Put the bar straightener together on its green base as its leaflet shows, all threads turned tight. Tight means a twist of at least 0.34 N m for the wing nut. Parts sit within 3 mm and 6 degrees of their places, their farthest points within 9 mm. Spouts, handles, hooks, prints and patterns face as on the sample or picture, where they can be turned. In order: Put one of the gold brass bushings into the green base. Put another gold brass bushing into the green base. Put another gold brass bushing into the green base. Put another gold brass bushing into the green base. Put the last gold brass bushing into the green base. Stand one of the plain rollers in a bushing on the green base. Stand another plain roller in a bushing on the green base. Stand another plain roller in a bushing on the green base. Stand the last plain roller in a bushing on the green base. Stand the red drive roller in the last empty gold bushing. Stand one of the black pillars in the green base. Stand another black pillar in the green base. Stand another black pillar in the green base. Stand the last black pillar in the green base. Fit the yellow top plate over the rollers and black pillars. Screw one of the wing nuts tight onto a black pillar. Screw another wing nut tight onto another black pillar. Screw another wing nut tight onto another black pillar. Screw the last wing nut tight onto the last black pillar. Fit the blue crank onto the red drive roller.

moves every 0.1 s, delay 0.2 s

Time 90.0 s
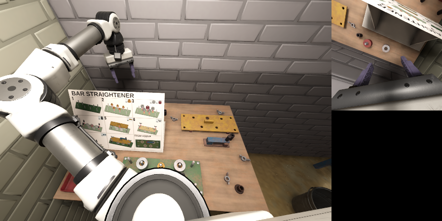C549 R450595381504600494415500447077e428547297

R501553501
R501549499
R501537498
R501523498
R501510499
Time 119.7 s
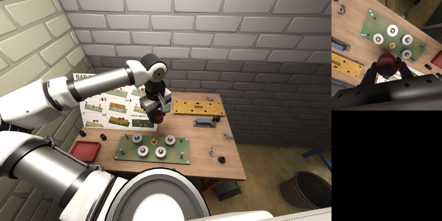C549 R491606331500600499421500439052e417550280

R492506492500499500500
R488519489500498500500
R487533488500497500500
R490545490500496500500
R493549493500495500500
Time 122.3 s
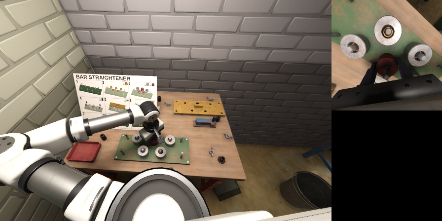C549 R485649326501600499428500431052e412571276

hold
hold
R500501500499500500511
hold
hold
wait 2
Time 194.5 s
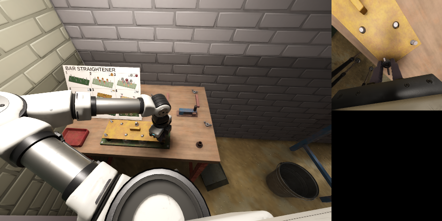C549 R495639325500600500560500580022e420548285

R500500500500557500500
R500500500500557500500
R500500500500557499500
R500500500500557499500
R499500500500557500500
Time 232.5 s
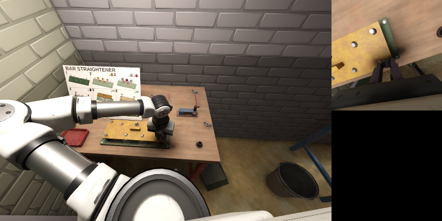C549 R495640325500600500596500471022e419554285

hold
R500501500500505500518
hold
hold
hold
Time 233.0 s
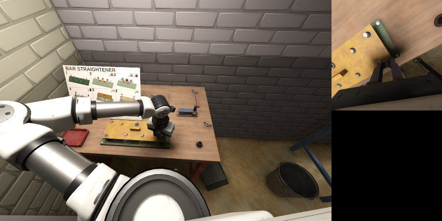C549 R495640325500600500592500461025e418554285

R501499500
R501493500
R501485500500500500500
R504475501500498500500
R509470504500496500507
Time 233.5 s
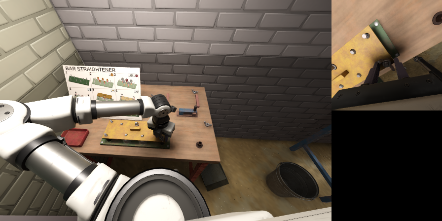C549 R495638325500600500591500458040e418553285

R518474509500491501500
R525483512500485500500e517492526
R529490514500481500500e515507532
R528493513500480500500e515512532
R528495513500480500500
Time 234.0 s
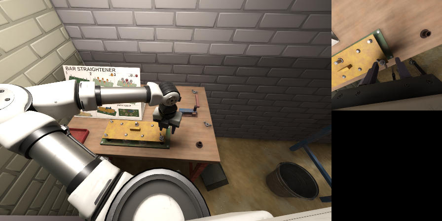C549 R503626329500600501596500472047e423547289

R528496514500480500500
R528498514500480500500
R528499514500479500500
R528499513500479500500
R529499513500480499500
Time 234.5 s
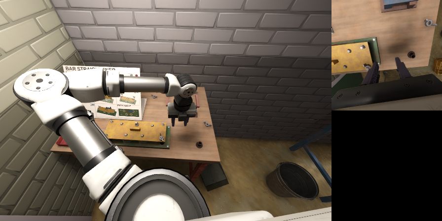C549 R518624336500600500600500508047e433548305

R529499513501480499500e521511523
R528500513500480500500e521517524
R528502513500479500500e524511522
R528503514500479500500
R528503513501480500500
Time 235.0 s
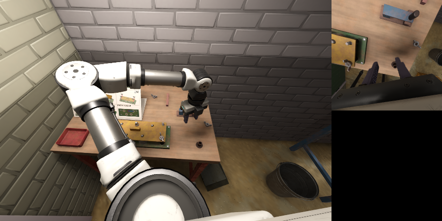C549 R532624342500600499590500543047e446550317

R528504513500480500500
R528506513500480500500
R527508513500480500500
R526511513501480500500
R525514512501480499500
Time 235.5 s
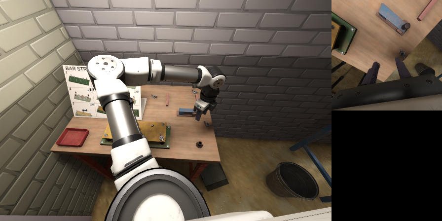C549 R547626349500600499569501572047e460550326

R523517511500480499500
R521520510500480500500
R517526508500481500500
R514530506501483500500
R508527504501488499500e512508505
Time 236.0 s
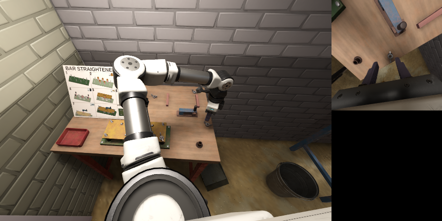C549 R559635355500600499539501592047e473554332

R504521502500494500500
R501511501
hold
hold
hold
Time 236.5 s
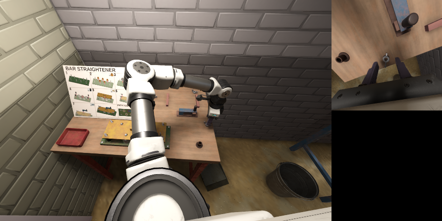C549 R562646356500600500525500597047e479559334

hold
R501505498500501499500
R502510496500502499500
R501518496500502500500
R501521498
R500520500500501500500
R500514501
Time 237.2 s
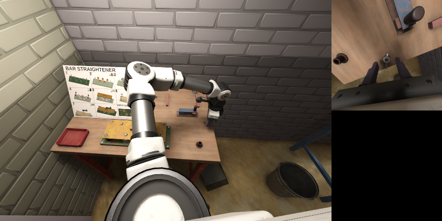C549 R562649355501600500527500596047e479561335

R500507500
hold
hold
R500500500500500500460
R500500500500500500460
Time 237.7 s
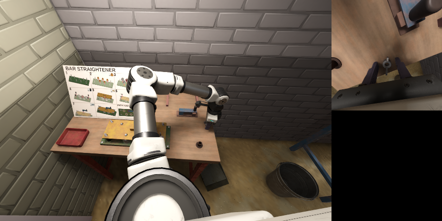C549 R562656355501600500528500596047e480564336

R500500500500500500460
R500500500500500500460
R500500500500500500470
hold
hold
hold
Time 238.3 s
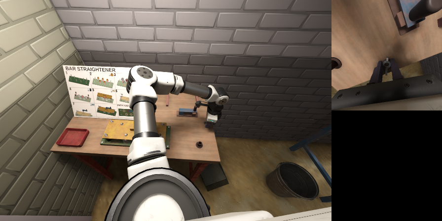C549 R562656355501600500528500596021e480564336

R500493500
R499484500
R494470499501499500500
R487459497500497500500
R474456496500495500500
R463460494500493500500
R454468492500491500500
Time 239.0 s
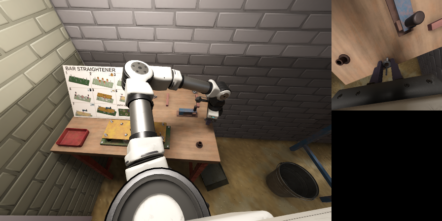C549 R559642354501600500526499597021e473554332

R450475490499491500500
R447482490499491500500
R445486490499491501500e452497469
R444489490499490501500e450507467
R444492490499490500500e452506463
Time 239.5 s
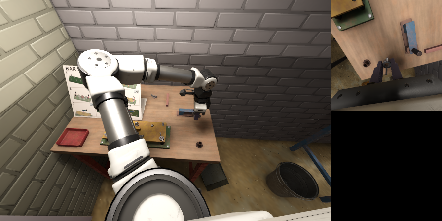C549 R537629350501600501513499599021e455545321

R444494490500490500500e458498459
R444496489500491500500e463496456
R444498489500491501500e466498455
R443499490500490501500e470498453
R444499490500490500500
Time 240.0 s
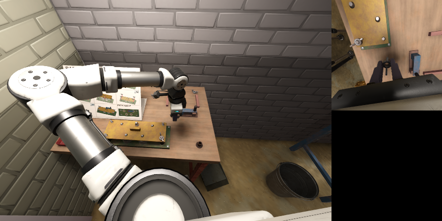C549 R505625345501600500494500600021e428545296

R443500490499491500500
R444501490499491500500
R443502490500490501500
R444502490500490501500
R443502490500491500500
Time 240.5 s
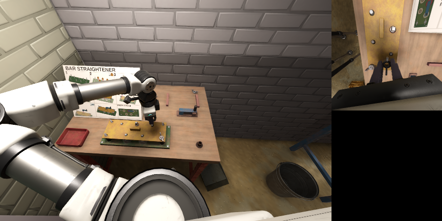C549 R479625340501600500479500598021e418545277

R444503490500491500500
R443504490500490500500e493507463
R444505490500490501500e495508468
R444507490500491501500
R447510491500493501500
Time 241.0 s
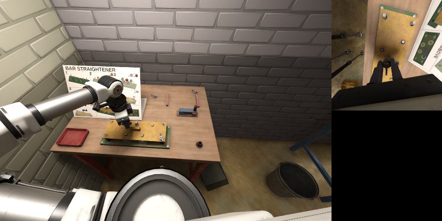C549 R450626335501600500462500593021e412547255

R453513492500495500500
R467515494
R482513497
R494508499
hold
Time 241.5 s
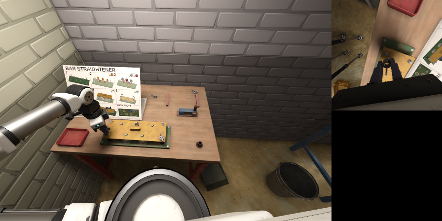C549 R425632330501600500452500588021e411552244

hold
hold
R499502499500499500500
R498504497500498500500
R498506497
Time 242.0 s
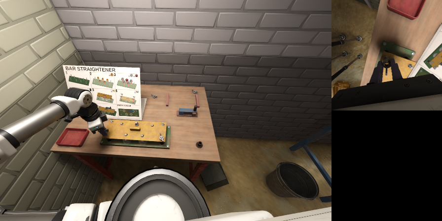C549 R424634330501600500452500588021e410553243

R499506499
R500506500
R500507500
R500506500
R500505500
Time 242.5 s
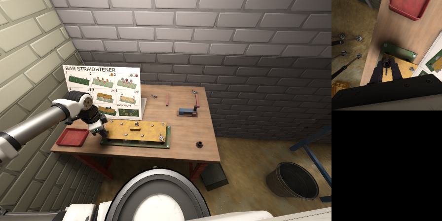C549 R423637329501600500451500587021e410554243

R500503500
hold
hold
R500502500500523500500
R500502500500546500500
R500502500500558500500
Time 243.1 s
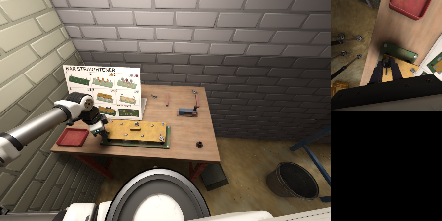C549 R423638329501600500451500587021e410555243

R500502500500559500500
R500502500501559500500e498511498
R500502500501559500500
R500502499501559500500
R500502499501559500500
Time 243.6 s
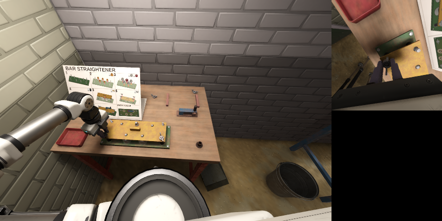C549 R423638329501600500539500592021e409558243

R500502499501559500500
R500502499500559500500
R500502499500559500500e499509498
R499502499500559499500
R499502499500560499500
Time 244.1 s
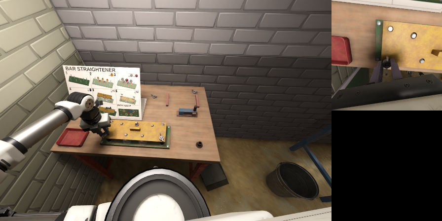C549 R423639329500600500600500504021e408562242

R499502499500560500500
R499502499500559500500
R499502499500559500500
R498502499500559500500
R498502499500559500500
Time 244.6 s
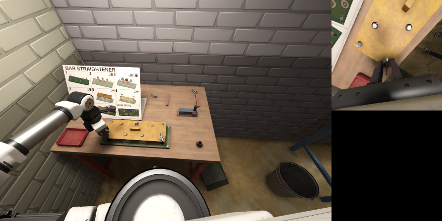C549 R424638329500600500563500422021e408564242

R498502500500559500500
R498502500500559500500
R498502500500559500500
R498502500500559500500
R498502500500559500500
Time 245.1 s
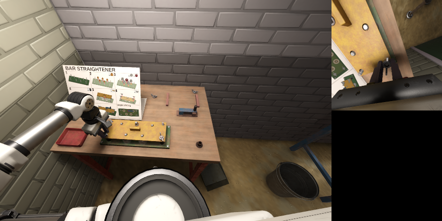C549 R424638329500600500466500406021e408566242

R498502501500559500500e499508499
R499502501501559500500
R499502501501555500539
R499501501500536500500
R499499501500516500500
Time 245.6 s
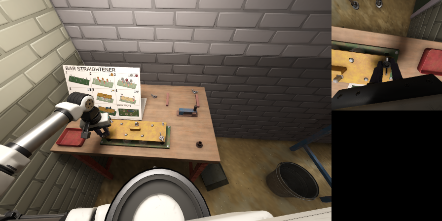C549 R423639329500600500400500490021e408568241

hold
hold
hold
hold
hold
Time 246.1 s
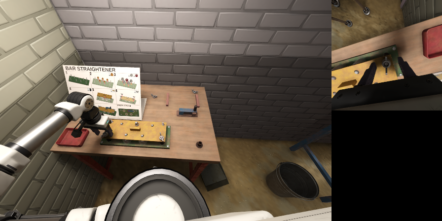C549 R423638329500600500401500513060e408568241

hold
R500500500500477500500
R500500500500455500500
R500500500500444500500
R500500500500444499500
R500500500500443499500
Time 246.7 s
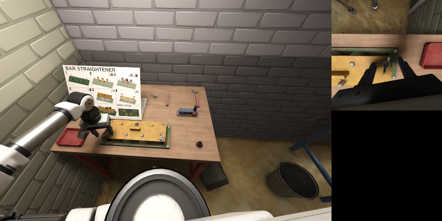C549 R423638329500600500407500464060e408567241

R500500500500443500500
R500500500499443500500e500499502
R500500500499443500500
R500500500500443500500
R500500500500443500500
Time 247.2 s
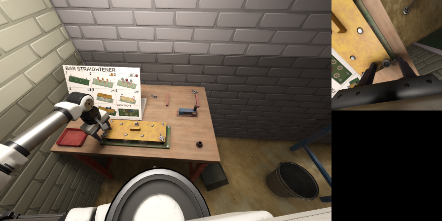C549 R423638329501600500470500405060e408566241

R500500500500443500500
R500500500500443500500
R500500500500443500500
R500500500500443500500
R500500500500443500500
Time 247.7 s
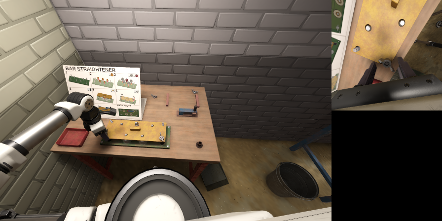C549 R423638329500600500572500430060e408563242

R500500500500443500500e500499500
R500500500500443500500
R500500500500443500500
R500500500499443500500
R500500500499443500500
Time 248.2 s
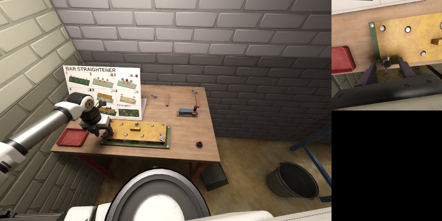C549 R423639329500600500597500523060e409562242

R500500500500443500500
R500500500500443500500
R500500500500443500500
R500500500500443500500
R500500500500443500500
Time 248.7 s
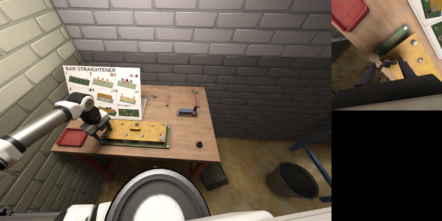C549 R423639329501600500542500591060e409559243

R500500500500443500500
R500500500500443500500
R500500500500443500500
R500500500499443500500
R500500500499447499500e502494502
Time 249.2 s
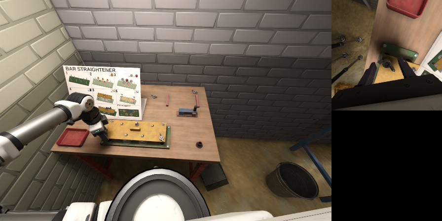C549 R423639329500600500446500584060e410554244

R500500500500466500500
R500500500500486500500
hold
R500500500500500500460
R500500500500500500460
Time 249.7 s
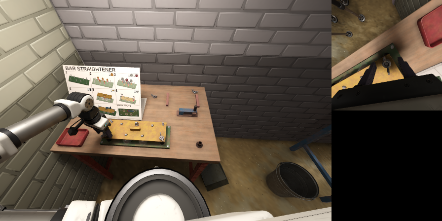C549 R423638329501600500407501538060e411550245

R500500500500500500460
hold
R500500500500501500460
R500500500500500500470
R499500500500500500500
hold
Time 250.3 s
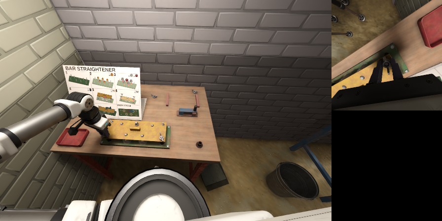C549 R423638329501600500408501538023e411550245

hold
hold
R499500500500522500500
R499500500501544500500
R499500500501556500500
R499500500501557500500
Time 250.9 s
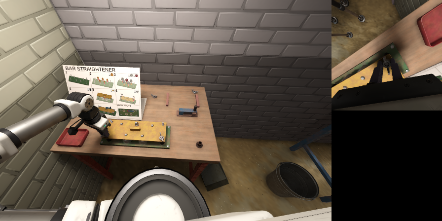C549 R423638329501600500417501555022e411552244

R499500500501557500500
R499500500501557500500
R499500500501557500500e497512496
R499500500501557500500
R499500500501557500500
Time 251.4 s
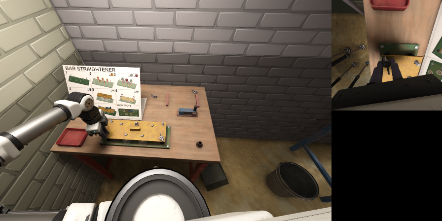C549 R423638329501600499501501600022e409556243

R499500500501557500500
R499500500501557500500
R499500500501557499500
R499500500501557499500
R499500500501556499500
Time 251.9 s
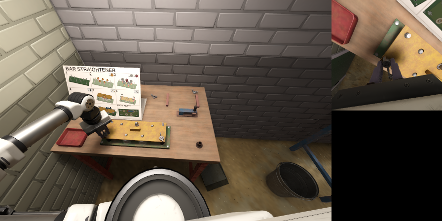C549 R423639329500600499579500561022e409560243

R499500500501556499500
R499500500501557499500
R499500500501557499500e499510496
R499500500501557499500
R499500500500557499500
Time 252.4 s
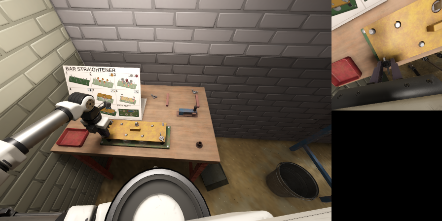C549 R423639329500600500590500457022e408563242

R499500500500557500500
R499500500500557500500
R499500500500557500500
R499500500500557500500
R499500500500557500500
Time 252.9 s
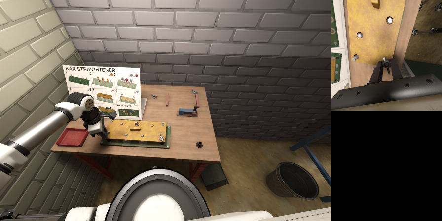C549 R423639329501600500522500402022e408565241

R499500500500557500500
R499500500501557500500
R499500500501556500500
R499500500500556500500e499507498
R499500500501557500500
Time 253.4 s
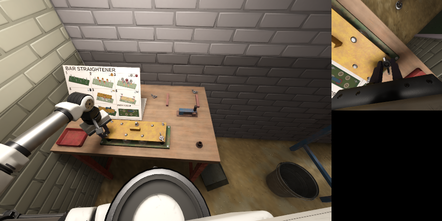C549 R423639329501600500430500429022e408567241

R499500500501554500539
R499500500500535500500
R499500500500514500500
hold
hold
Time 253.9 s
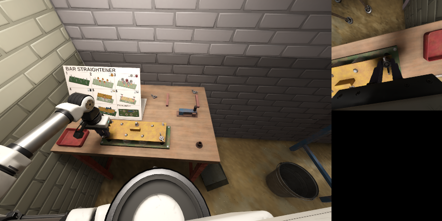C549 R423639329500600500400500510022e408569241

hold
hold
hold
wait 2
R500500500500478500500
R500500500500456500500
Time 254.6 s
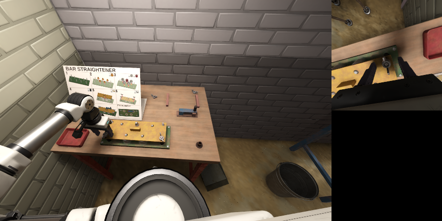C549 R423639329500600500401500511061e408569241

R500500500500444500500
R500500500500443500500
R500500501500443499500
R500499501500443499500
R500499500500443500500
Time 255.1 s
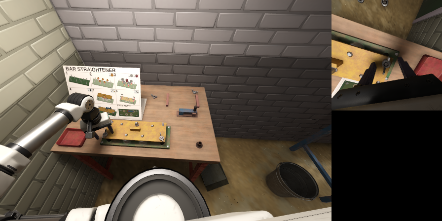C549 R423639329500600500416500445061e408568241

R500500500499444500500
R500500500499444500500e500499500
R500500500500443500500
R501500500500443500500
R500500500500443500500
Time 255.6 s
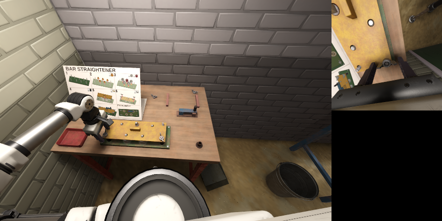C549 R423639329501600500510500401061e408566241

R500500500500443500500
R500500500500443500500
R500500500500443500500
R500500500500443500500
R500500500500444500500
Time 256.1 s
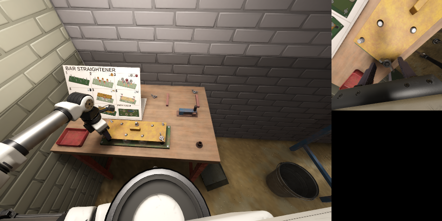C549 R423639329500600500585500447061e408563242

R500500500500444500500e500498500
R500500500499443500500
R500500500499443499500
R500500500500443500500
R500500499500443500500
